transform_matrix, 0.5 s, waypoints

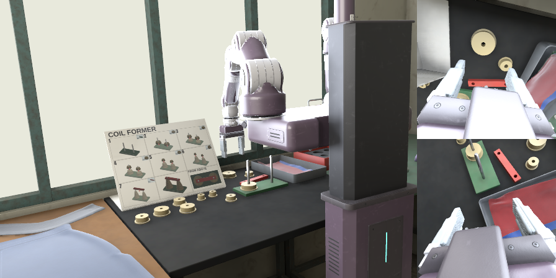R 338 -165 148, 6 68 -73, 99 -11 -2, 93. L 543 43 108, -1 0 -100, 8 -100 0, 77. Base. Camera -832 747 460, 90 -39 -18, -41 -91 -7
right matrix: 0.097 0.993 0.063 0.338 0.728 -0.114 0.676 -0.165 0.679 -0.020 -0.734 0.148; gripper: 0.093
left matrix: 0.997 0.083 -0.007 0.543 0.083 -0.997 0.001 0.043 -0.007 -0.001 -1.000 0.108; gripper: 0.077
base: 0.000 0.000 0.000

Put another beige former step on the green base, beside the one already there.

right matrix: 0.097 0.993 0.062 0.338 0.728 -0.114 0.676 -0.164 0.679 -0.020 -0.734 0.148
left matrix: 0.997 0.078 0.012 0.565 0.078 -0.997 0.001 0.056 0.012 0.000 -1.000 0.028
